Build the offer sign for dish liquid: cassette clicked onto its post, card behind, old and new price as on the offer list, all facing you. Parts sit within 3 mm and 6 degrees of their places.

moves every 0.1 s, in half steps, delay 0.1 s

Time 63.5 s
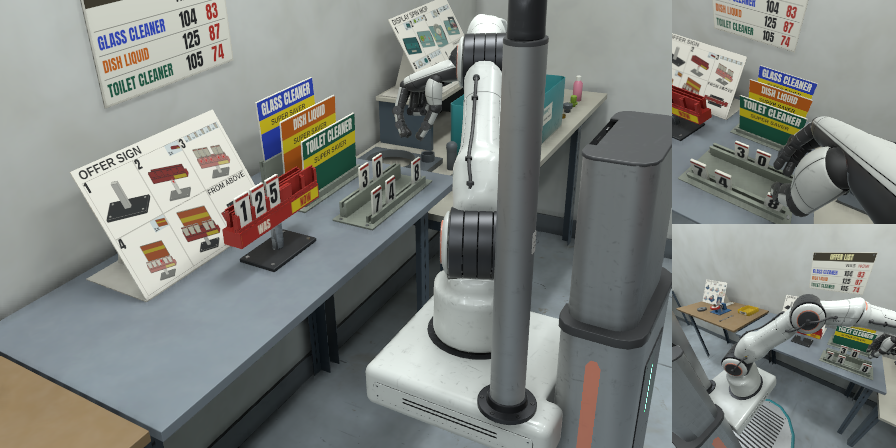C527 R539662678476594476418494558019t521546676i533587678m509587677r486557594l469556585e561593579

R506552504502500498500
R502526500
hold
hold
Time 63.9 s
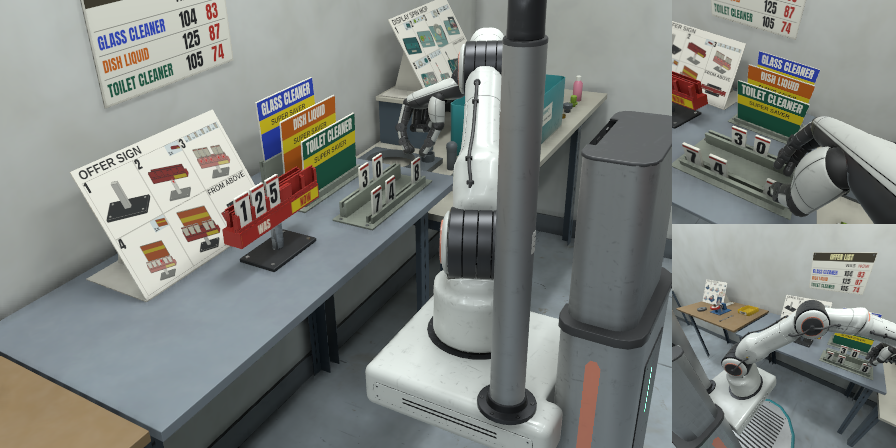C527 R540670679477594476418495557019t521546676i533587678m509587677r486557594l469556585e562595580

hold
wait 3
R498496496
hold
hold
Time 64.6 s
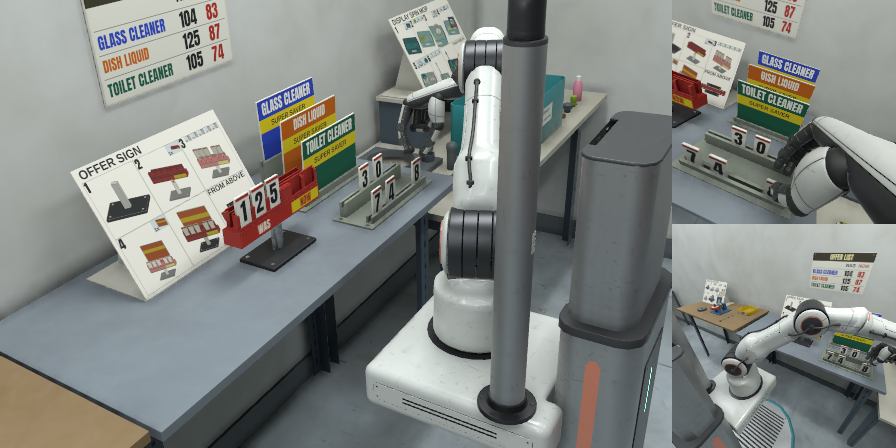C527 R540670679477594476418494558019t521546676i533587678m509587677r486557594l469556585e562594580

hold
R498516498
R498536498
R498542498
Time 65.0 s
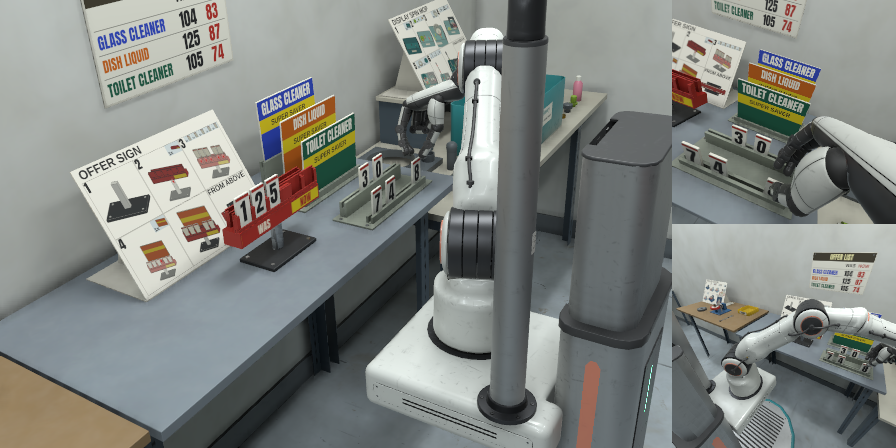C527 R540672679477594476418495558019t521546676i533587678m509587677r486557594l469556585e562594580

R500536498
R500520498500498500500
R500506498
R500498498500500500500
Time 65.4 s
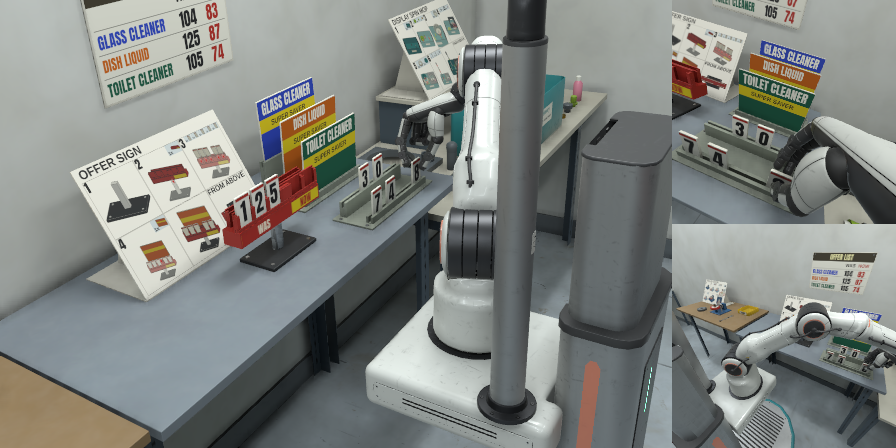C527 R540679679477594476418495557019t521546676i533587678m509587677r486557594l469556585e562597582

Rt500502500i500497500m500498500
Rt500505500i500494500m500496500
hold
Rt500504500i500494499m500496500
Rt500504500i500494499m500496500
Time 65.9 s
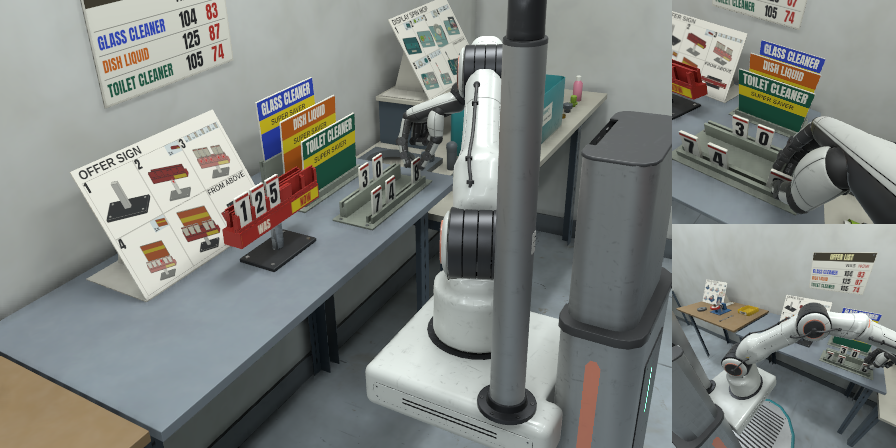C527 R540679679477594476418495557011t521550676i534582678m509583677r486557594l469556585e562597582

Rt500504500i500495500m500496500
Rt500504500i500496500m500496500
Rt500499500i500501500m500496500
Rm500496501
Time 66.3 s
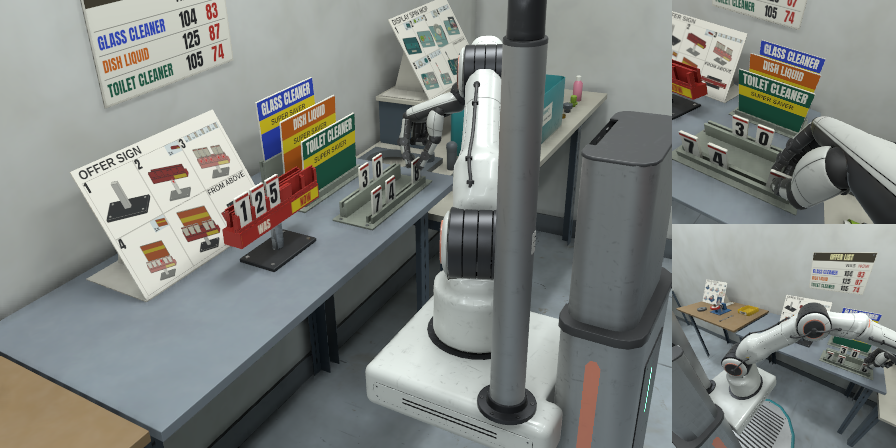C527 R540679679477594476418495557003t521553677i534577678m509579678r486557594l469556585e562597582

Rt500504499i499498500m499500500
Rt501511497i499495499m500499498r500501497l501500498
Rt501516496i499492498m500496497r500500496l501501496
R498494498t502516495i499492497m500493496r500500496
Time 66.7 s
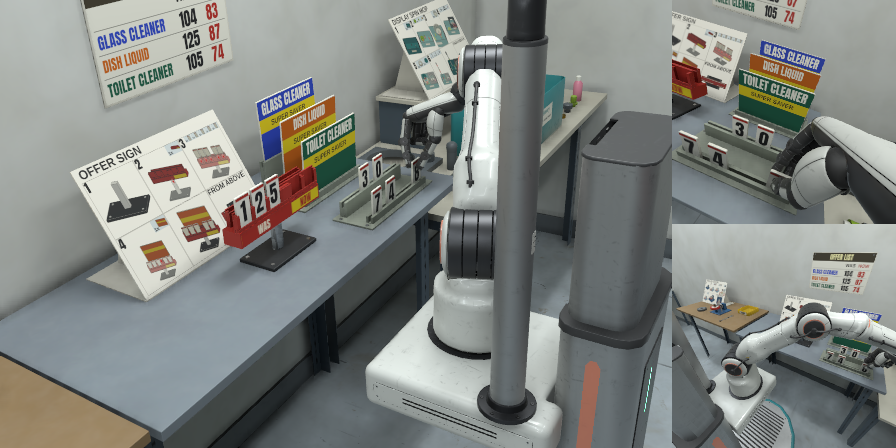C527 R540679679477594476418495557001t521555676i534577678m509578678r486557592l470556583e562597582

R498474498r500500496l501501496
R500454498t501514495i498491497m499493497r500500496l501501497
R500444498r500500496l501501497
R500452498r499501496l500501497
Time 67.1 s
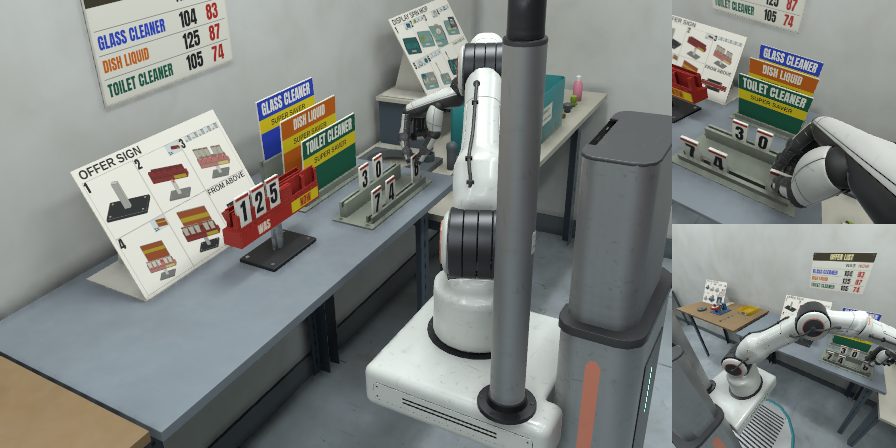C527 R540674679477594476418495557000t522556676i534576678m509577677r486557588l470557579e562596581

R498472498
R498490498r500501496l500501497
hold
Rr500501497l500501497
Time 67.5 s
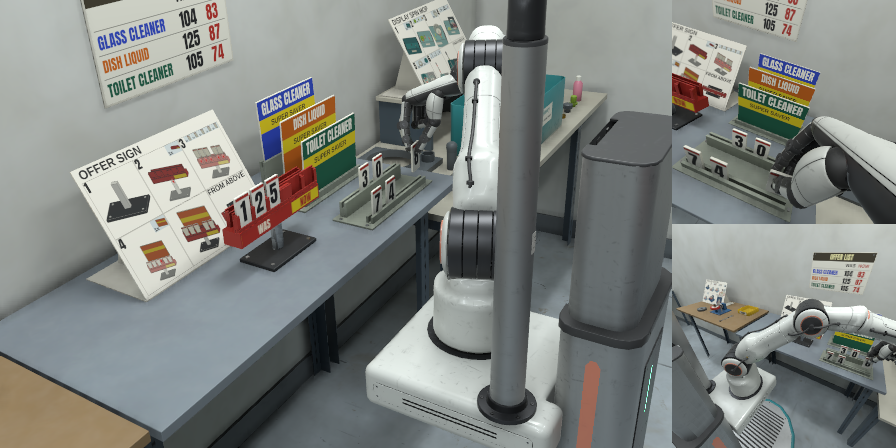C527 R539668679477594476418495557000t521555676i534576678m509577678r486558582l470559575e562594580

R500494496
R500474496r499502498
R496450496
R491424491
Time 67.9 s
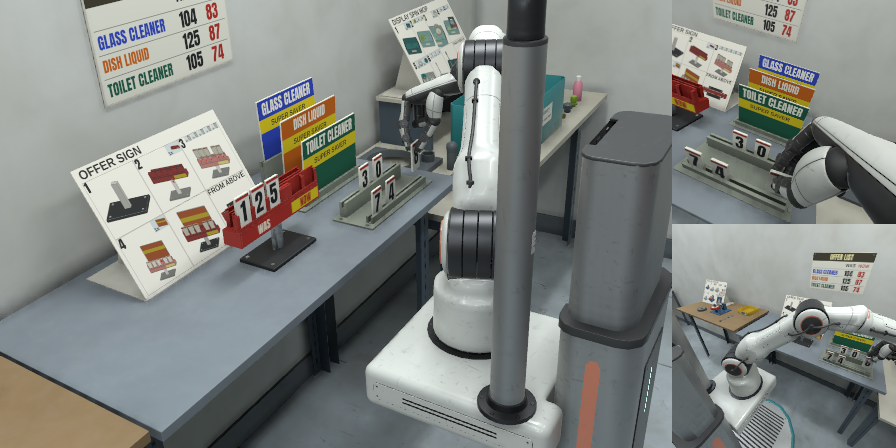C527 R539664678477594476418495557000t521555676i534576678m509577678r486560580l469559572e561593579

R483408483
R466414468
R447428452498502502500
R432454441494502504500
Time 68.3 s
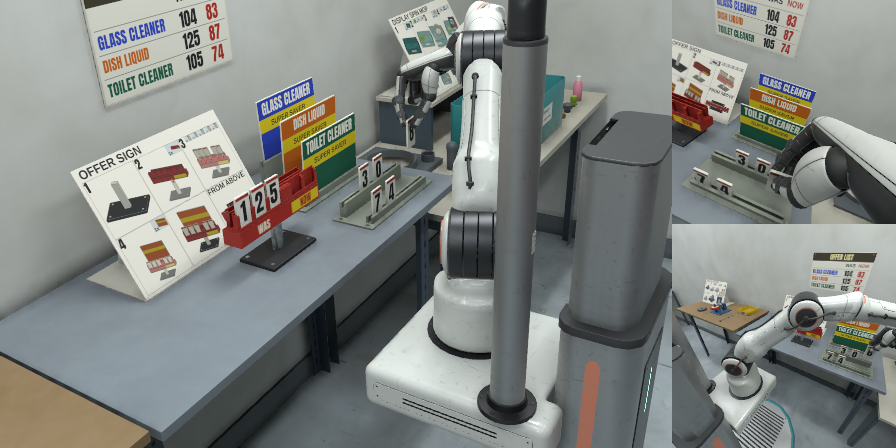C527 R535648675477594476418494557000t521555676i534576678m509577678r486560580l469559572e559587574

R424472435494500504500
R420482431494500504500
R422482431494500504500
R422484433494500504500
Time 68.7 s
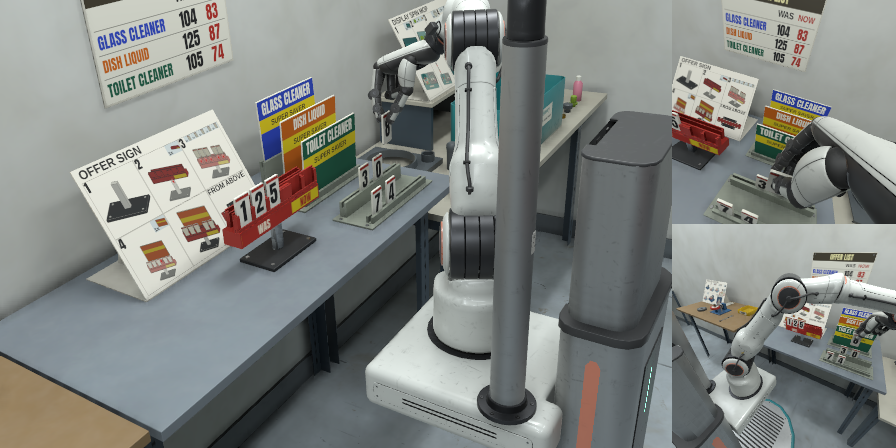C527 R516640659474593472419495558000t521555676i534576678m509577678r486560580l469559572e551574558

R422486433494502502500
R420484431496502502500
R422484433496500504500
R424484433496500504500
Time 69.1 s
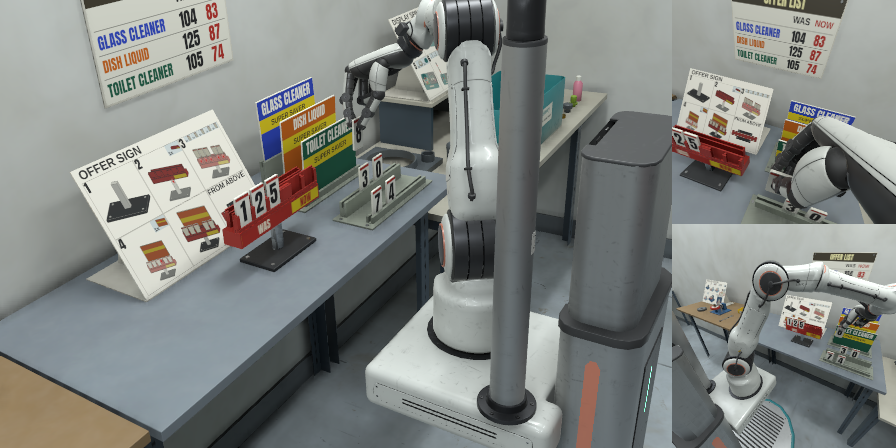C527 R501638646473591470420496560000t521555676i534576678m509577678r486560580l469559572e547568548

R422484433496502504500
R420484431496502504500
R422488431494500504500
R426496435494500504500
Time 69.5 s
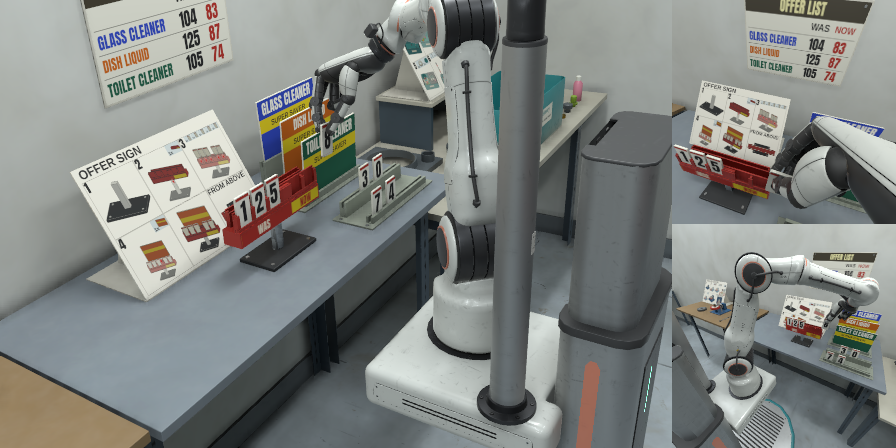C527 R483635632470590467420496560000t521555676i534576678m509577678r486560580l469559572e544564536

R430506439496502504500
R451520457
R476530476500500502500t502514496r500501499
R491522491
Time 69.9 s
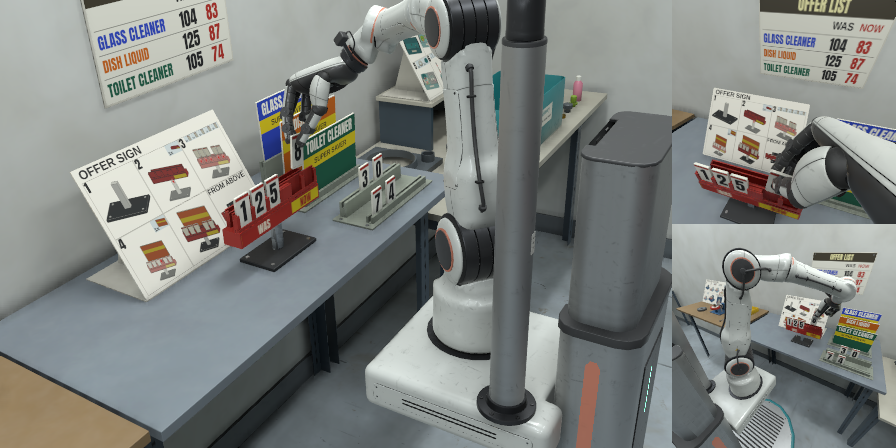C527 R468637619469588464421497561000t521555676i534576678m509577678r486560580l469559572e543562529

Ri497491496
hold
hold
hold
